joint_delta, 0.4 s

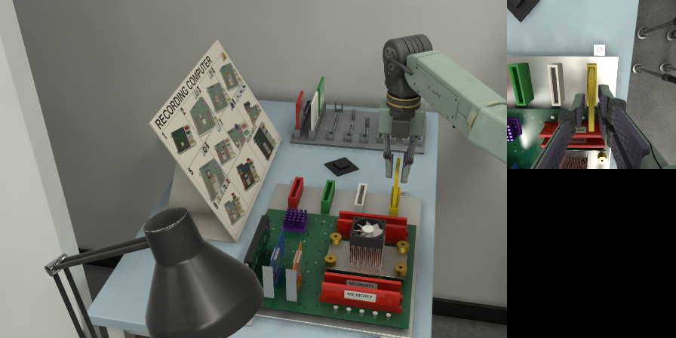R joints -82 96 77 137 77 94 34, 537 71 110, 0 0 -100, -100 0 0, 18. Torso joints 618. Base. Camera 512 1165 809, 24 -81 -54, -97 -25 -5

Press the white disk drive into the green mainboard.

R502519458486457518503500
